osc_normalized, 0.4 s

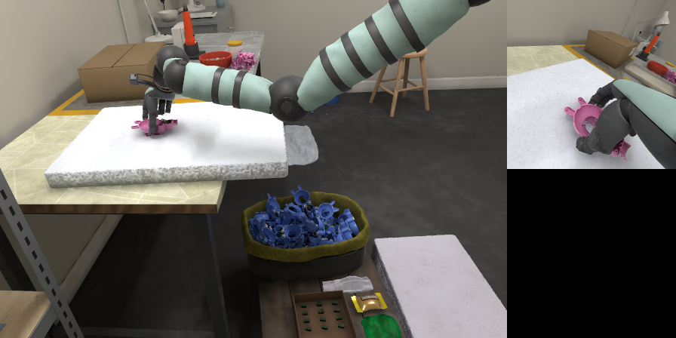R 693 -221 792, 28 13 -95, 44 -90 0, 57, tips 15 10 124, 24 82 126, 5 82 125, -12 43 56, -28 40 51. Base. Camera 282 706 1218, 12 -84 -52, -99 -10 -7

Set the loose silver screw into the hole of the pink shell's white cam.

[0.000, 0.000, 0.000, 0.000, 0.000, 0.000, -0.56, -0.001, -0.065, 0.000, 0.008, 0.071, 0.000, 0.000, 0.064, 0.001, -0.001, -0.013, 0.038, 0.004, -0.008, 0.028, 0.000, 0.000, 0.000]
